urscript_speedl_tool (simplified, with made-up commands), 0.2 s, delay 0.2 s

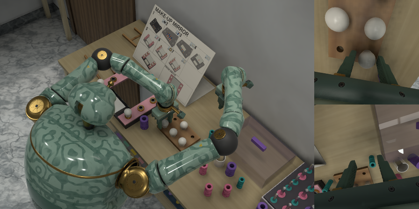R 287 1282 955, 0 100 -1, 57 -1 -82, 46. L 37 1400 974, 0 100 0, -79 0 -61, 46. Base. Camera 1438, 0 79 61, 100 0 0

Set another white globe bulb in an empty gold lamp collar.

right: speedl(in_tool([0.000, 0.000, 0.000, 0.00, 0.00, 0.00]), a=5)
right: rq_move(149)
left: speedl(in_tool([0.003, 0.000, 0.000, 0.00, 0.00, 0.00]), a=5)
left: rq_move(184)
set_base([0.000, 0.000, 0.00])
